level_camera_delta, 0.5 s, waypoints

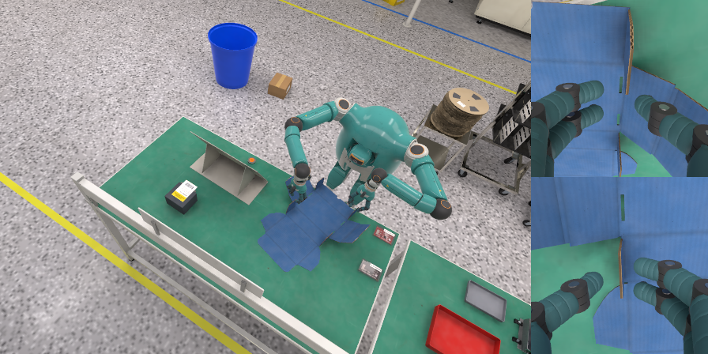R 295 1349 854, 5 100 3, 69 -1 -73, 25, tips 0 -23 145, 12 20 146, -12 19 146. L 610 1351 815, -18 97 -17, 68 0 -73, 26, tips 0 22 145, 12 -21 146, -12 -21 146. Base. Camera 1464, 8 81 58, 99 -10 0

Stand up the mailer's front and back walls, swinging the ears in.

R500511490502500501501t500500500i500500500m500502500 L512508500498500502499t500500500i500500500m500500500
